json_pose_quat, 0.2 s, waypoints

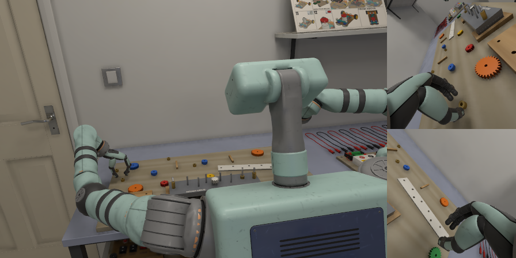R 498 -194 990, 0 0 -100, 100 -1 0, 24, tips 13 21 104, 20 58 105, 6 58 105. L 626 416 871, 0 0 -100, -38 92 0, 23, tips 13 -22 104, 20 -58 105, 5 -57 105. Base. Camera -299 228 1382, 93 -11 -36, -14 -99 -6
{"right": {"position": [0.498, -0.194, 0.990], "rotation": [0.002, 0.711, 0.703, 0.001], "gripper": 0.024, "thumb": [0.013, 0.021, 0.104], "index": [0.020, 0.058, 0.105], "middle": [0.006, 0.058, 0.105]}, "left": {"position": [0.626, 0.416, 0.871], "rotation": [0.002, 0.195, -0.981, -0.001], "gripper": 0.023, "thumb": [0.013, -0.022, 0.104], "index": [0.020, -0.058, 0.105], "middle": [0.005, -0.057, 0.105]}, "base": [0.000, 0.000, 0.000]}

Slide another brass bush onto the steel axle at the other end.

{"right": {"rotation": [0.002, 0.712, 0.702, 0.002], "thumb": [0.013, 0.020, 0.104]}, "left": {"position": [0.626, 0.416, 0.855], "rotation": [0.001, 0.193, -0.981, 0.000], "gripper": 0.016, "thumb": [0.013, -0.026, 0.104], "index": [0.020, -0.053, 0.105], "middle": [0.005, -0.053, 0.105]}}
